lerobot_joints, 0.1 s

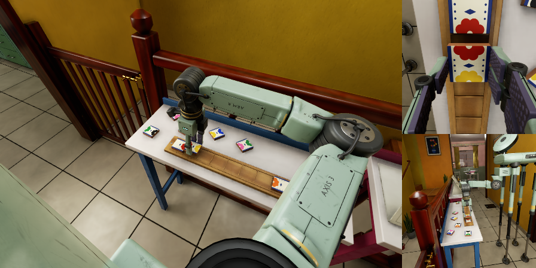R joints 18 92 -85 116 -86 94 2, 562 280 58, 0 0 -100, 100 10 0, 48. Torso joints 569. Base. Camera 223 41 572, 57 35 -74, 52 -85 0
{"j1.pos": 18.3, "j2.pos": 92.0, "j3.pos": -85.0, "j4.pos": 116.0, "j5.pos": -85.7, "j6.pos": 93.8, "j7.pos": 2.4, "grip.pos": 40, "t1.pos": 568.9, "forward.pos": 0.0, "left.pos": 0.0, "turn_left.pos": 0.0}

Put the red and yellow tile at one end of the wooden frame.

{"j1.pos": 17.9, "j2.pos": 91.6, "j3.pos": -85.2, "j4.pos": 116.0, "j5.pos": -86.3, "j6.pos": 93.5, "j7.pos": 3.0, "grip.pos": 35, "t1.pos": 567.6, "forward.pos": 0.0, "left.pos": 0.0, "turn_left.pos": 0.0}
